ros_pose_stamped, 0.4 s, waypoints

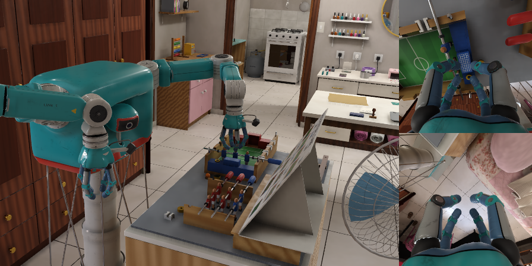R 269 -367 182, 0 -1 -100, 1 -100 1, 27, tips 0 -20 123, 21 0 123, 0 20 123, -21 0 123. L 437 229 132, 6 1 -100, 56 -83 2, 29, tips 0 22 123, 21 0 122, 0 -21 122, -21 0 122. Base. Camera 852 -1131 675, -36 87 -33, 92 39 4
right_pose: {position: {x: 0.2695, y: -0.3665, z: 0.1816}, orientation: {x: 1.000, y: 0.004, z: 0.000, w: 0.003}}
right_gripper: {position: 0.0271}
right_thumb: {thumb_x: 0.0000, thumb_y: -0.0201, thumb_z: 0.1230}
right_index: {index_x: 0.0206, index_y: 0.0000, index_z: 0.1231}
right_middle: {middle_x: 0.0000, middle_y: 0.0204, middle_z: 0.1233}
right_ring: {ring_x: -0.0207, ring_y: 0.0000, ring_z: 0.1228}
left_pose: {position: {x: 0.4369, y: 0.2285, z: 0.1320}, orientation: {x: 0.955, y: 0.295, z: 0.029, w: 0.004}}
left_gripper: {position: 0.0293}
left_thumb: {thumb_x: 0.0000, thumb_y: 0.0217, thumb_z: 0.1226}
left_index: {index_x: 0.0210, index_y: 0.0000, index_z: 0.1224}
left_middle: {middle_x: 0.0000, middle_y: -0.0209, middle_z: 0.1222}
left_ring: {ring_x: -0.0209, ring_y: 0.0000, ring_z: 0.1224}
base: {forward: 0.0000, left: 0.0000, turn_left: 0.000}

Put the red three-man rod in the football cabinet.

right_pose: {position: {x: 0.2697, y: -0.3666, z: 0.1815}, orientation: {x: 1.000, y: 0.004, z: 0.000, w: 0.003}}
right_gripper: {position: 0.0272}
right_thumb: {thumb_x: 0.0000, thumb_y: -0.0202, thumb_z: 0.1230}
right_index: {index_x: 0.0203, index_y: 0.0000, index_z: 0.1230}
right_middle: {middle_x: 0.0000, middle_y: 0.0209, middle_z: 0.1236}
right_ring: {ring_x: -0.0206, ring_y: 0.0000, ring_z: 0.1229}
left_pose: {position: {x: 0.4444, y: 0.1597, z: 0.1338}, orientation: {x: 0.997, y: 0.071, z: 0.022, w: -0.002}}
left_gripper: {position: 0.0287}
left_thumb: {thumb_x: 0.0000, thumb_y: 0.0216, thumb_z: 0.1233}
left_index: {index_x: 0.0221, index_y: 0.0000, index_z: 0.1238}
left_middle: {middle_x: 0.0000, middle_y: -0.0219, middle_z: 0.1237}
left_ring: {ring_x: -0.0219, ring_y: 0.0000, ring_z: 0.1236}
base: {forward: 0.0001, left: 0.0000, turn_left: 0.000}
